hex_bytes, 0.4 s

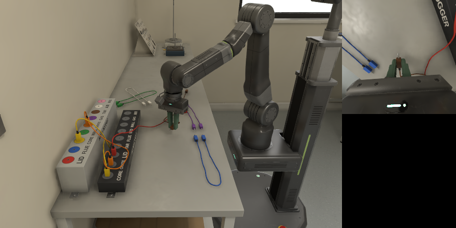R 8 516 884, 1 100 0, -87 1 50, 13. Base. Camera 567, 0 46 89, 100 0 0

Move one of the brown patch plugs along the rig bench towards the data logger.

92A7179507FC7F170CFFF800800800
